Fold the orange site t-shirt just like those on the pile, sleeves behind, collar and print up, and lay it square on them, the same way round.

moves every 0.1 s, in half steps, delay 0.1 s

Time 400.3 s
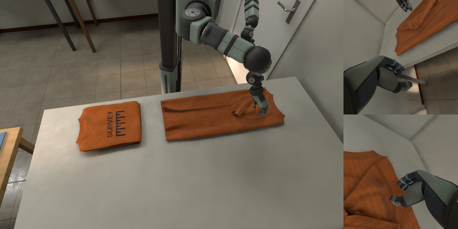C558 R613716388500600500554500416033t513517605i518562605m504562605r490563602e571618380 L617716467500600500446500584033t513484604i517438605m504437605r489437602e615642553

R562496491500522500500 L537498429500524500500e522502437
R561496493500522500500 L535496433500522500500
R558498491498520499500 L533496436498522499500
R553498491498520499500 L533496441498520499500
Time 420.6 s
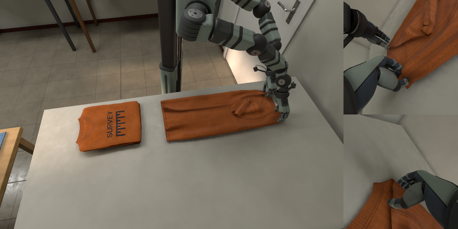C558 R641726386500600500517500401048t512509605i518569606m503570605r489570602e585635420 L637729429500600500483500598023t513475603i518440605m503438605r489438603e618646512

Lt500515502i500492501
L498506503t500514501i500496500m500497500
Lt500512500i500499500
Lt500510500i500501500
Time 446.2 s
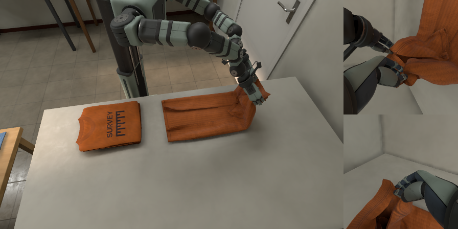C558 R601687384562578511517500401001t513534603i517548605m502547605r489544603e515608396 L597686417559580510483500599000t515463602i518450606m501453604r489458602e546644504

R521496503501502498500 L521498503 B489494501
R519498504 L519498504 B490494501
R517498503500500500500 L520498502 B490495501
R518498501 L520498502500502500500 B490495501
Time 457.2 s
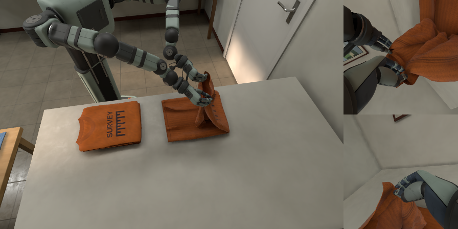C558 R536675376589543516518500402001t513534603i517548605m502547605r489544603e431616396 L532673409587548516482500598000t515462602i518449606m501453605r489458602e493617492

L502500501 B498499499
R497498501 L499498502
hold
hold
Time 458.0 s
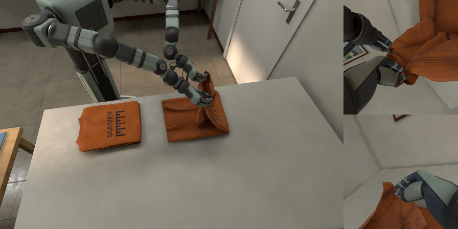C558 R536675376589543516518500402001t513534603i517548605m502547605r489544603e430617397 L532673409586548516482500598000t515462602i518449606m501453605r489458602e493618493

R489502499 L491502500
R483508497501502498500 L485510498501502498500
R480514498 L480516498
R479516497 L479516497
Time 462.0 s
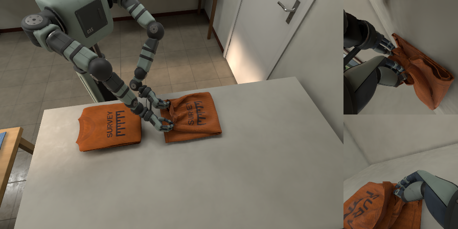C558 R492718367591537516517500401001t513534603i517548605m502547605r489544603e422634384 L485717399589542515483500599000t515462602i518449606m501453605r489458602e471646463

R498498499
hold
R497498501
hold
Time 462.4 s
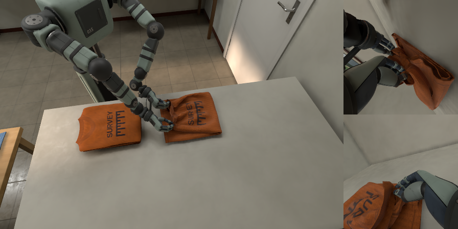C558 R491718367591537516517500401001t513534603i517548605m502547605r489544603e421634384 L485716399589542515483500599000t515462602i518449606m501453605r489458602e471646463

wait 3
R503492502 L503492502
R510484503497500501500 L510486503
R511480504 L511482504
R512478507500500500500 L513478505
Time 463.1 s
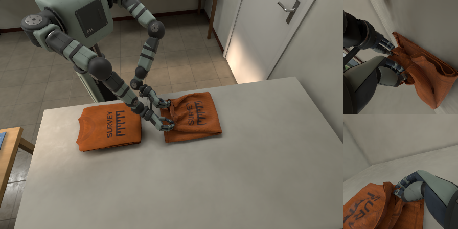C558 R493716367591538515517499401001t513534603i517548605m502547605r489544603e422632383 L486714400589542515483500599000t515462602i518449606m501453605r489458602e473644464

R515476506 L516476504500498500500
R516472504 L516474504
R519470504 L519470506
R520466505e509480508 L522466506
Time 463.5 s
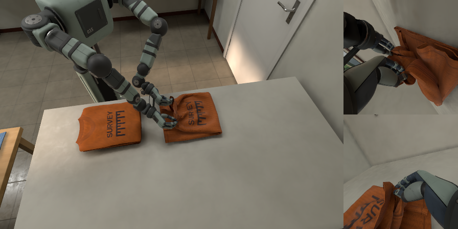C558 R497710368591538515517500401001t513534603i517548605m502547605r489544603e423628383 L491709400589542516483500598000t515462602i518449606m501453605r489458602e477641467

R523464508e508476507 L522466506
R526462507 L525462505
R528458504 L528458507
R529454505 L528454507
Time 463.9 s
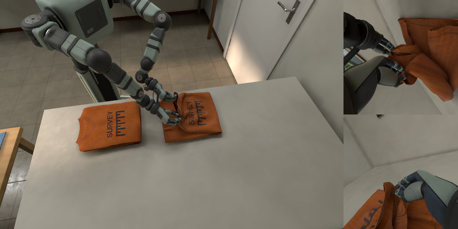C558 R503702369591538516517500401001t513534603i517548605m502547605r489544603e424622384 L496701402589542516483500598000t515462602i518449606m501453605r489458602e482636472

R531450506 L531450506e524480532
R532448509 L533450507
R534446510 L535448508
R533446507 L533446507
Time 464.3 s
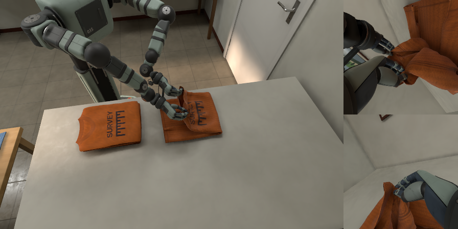C558 R511691370591538515517500401001t513534603i517548605m502547605r489544603e425615384 L504690403589542516483500598000t515462602i518449606m501453605r489458602e486632479

R533446507 L534446505
R533446507 L534446505
R533446507 L533448507
R531448506 L530450508
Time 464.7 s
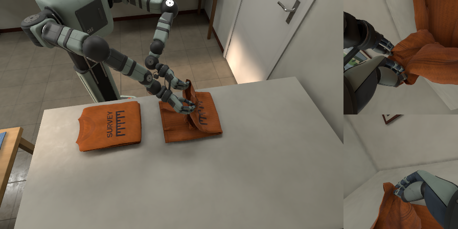C558 R519680372591538515517500401001t513534603i517548605m502547605r489544603e425610385 L512678404589542516483500598000t515462602i518449606m501453605r489458602e490628486

R528450507 L528450507
R526454507 L527454506
R527456506 L526456503
R525458505 L525458505500500500500e505498516
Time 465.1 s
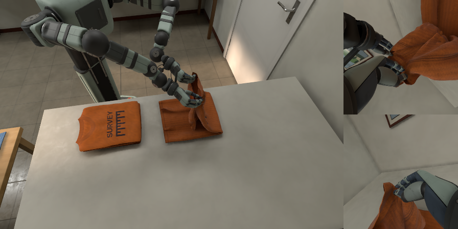C558 R526669373591538515517500401001t513534603i517548605m502547605r489544603e426606388 L519668405589542516483500598000t515462602i518449606m501453605r489458602e491626490

R520462505 L522462506
R518464505 L519466504
R516468504 L515468502
R512474502 L512474502
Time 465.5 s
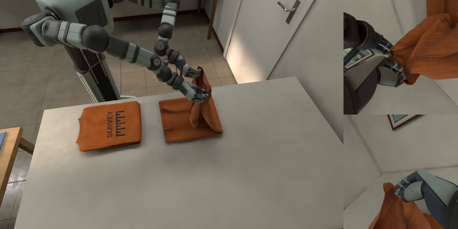C558 R531662374591538515517500401001t513534603i517548605m502547605r489544603e427604390 L524661406589542516483500599000t515462602i518449606m501453605r489458602e492625493

R504484500 L505484503
hold
hold
hold
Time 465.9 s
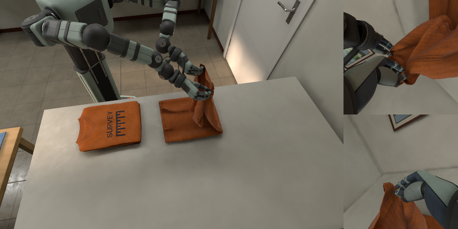C558 R532660374591538515517500401001t513534603i517548605m502547605r489544603e427603390 L525659407589542516483500598000t515462602i518449606m501453605r489458602e492625494

hold
hold
R494498499 L495498497
hold
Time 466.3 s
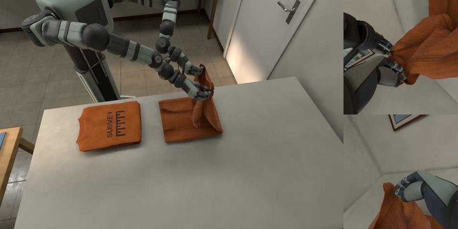C558 R532660374591538515517500401001t513534603i517548605m502547605r489544603e427603390 L525659406589542516483500598000t515462602i518449606m501453605r489458602e492625493

hold
hold
hold
B506506500
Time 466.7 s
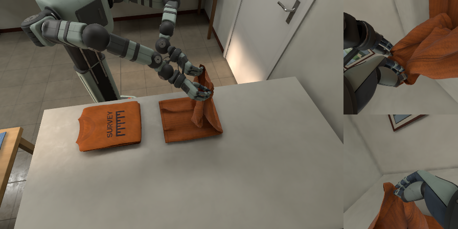C558 R532660374591538515517500401001t513534603i517548605m502547605r489544603e427603390 L525659406589542516483500598000t515462602i518449606m501453605r489458602e492625493

B517516500
B527526500
B533531500
L510504506 B533531501
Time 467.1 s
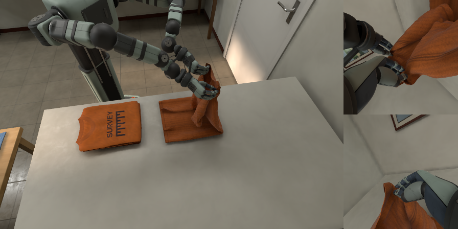C558 R546660375591537515517500401001t513534603i517548605m502547605r489544603e441604393 L538659408589542516483500598000t515462602i518449606m501453605r489458602e506625495

B527526501
B515515500
hold
hold
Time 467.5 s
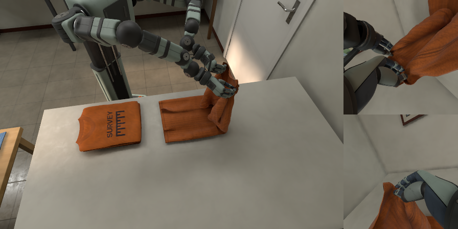C558 R559661378591538515517500401001t513534603i517548605m502547605r489544603e451602394 L551660411589543516483500598000t515462602i518449606m501453605r489458602e517625497

hold
hold
L514506503
hold
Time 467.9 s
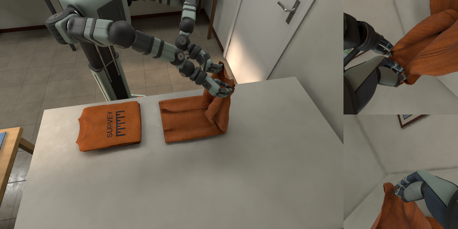C558 R556660378591538516517500401001t513534603i517548605m502547605r489544603e451604394 L549659410589542516482500598000t515462602i518449606m501453605r489458602e516625497

hold
hold
hold
hold
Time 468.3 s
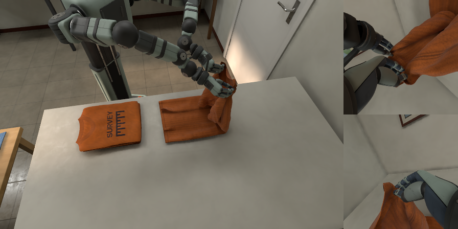C558 R556660378591538515517500401001t513534603i517548605m502547605r489544603e451603394 L549659410589542516483500598000t515462602i518449606m501453605r489458602e516625497

hold
hold
hold
hold
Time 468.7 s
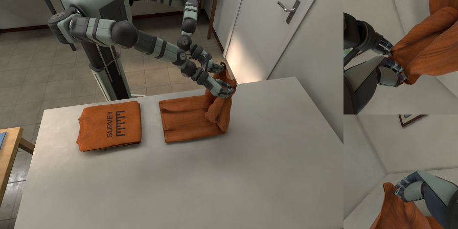C558 R557660378591538515517500401001t513534603i517548605m502547605r489544603e451603394 L549659410589542516483500598000t515462602i518449606m501453605r489458602e516625497

hold
hold
hold
hold
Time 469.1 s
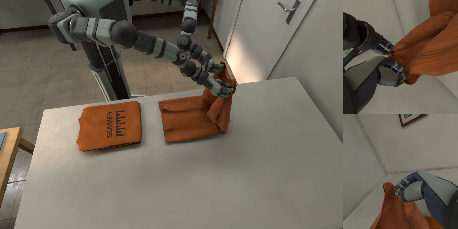C558 R557660378591538515517500401001t513534603i517548605m502547605r489544603e451603394 L549659410589542516483500598000t515462602i518449606m501453605r489458602e516625497

hold
hold
hold
hold
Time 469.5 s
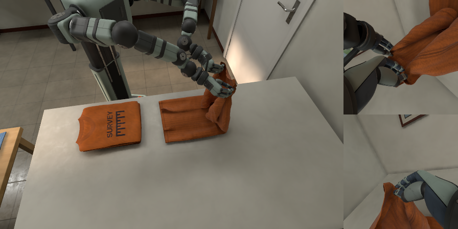C558 R557660378591538515517500401001t513534603i517548605m502547605r489544603e451603394 L549659410589542516483500598000t515462602i518449606m501453605r489458602e516625497

hold
hold
hold
hold
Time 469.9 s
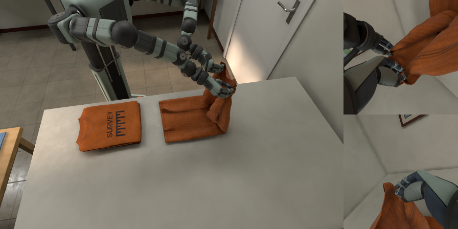C558 R557660378591538515517500401001t513534603i517548605m502547605r489544603e451603394 L549659410589542516483500598000t515462602i518449606m501453605r489458602e516625497

hold
hold
hold
hold
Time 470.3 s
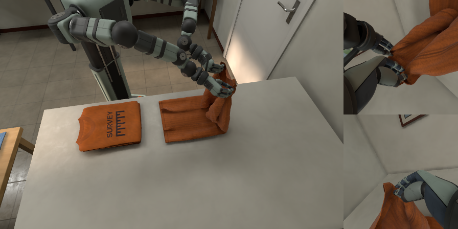C558 R557660378591538515517500401001t513534603i517548605m502547605r489544603e451603394 L549659410589542516483500598000t515462602i518449606m501453605r489458602e516625497

hold
hold
hold
hold
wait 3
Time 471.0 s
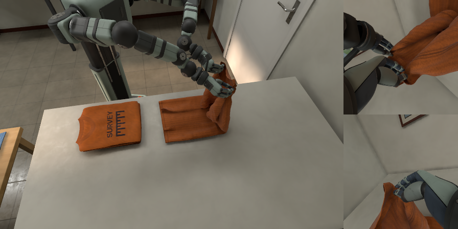C558 R557660378591538515517500401001t513534603i517548605m502547605r489544603e451603394 L549659410589542516483500598000t515462602i518449606m501453605r489458602e516625497

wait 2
R491504500 L491502500
R485510498 L484508500
R481514496 L480514498
R480516495 L479516497
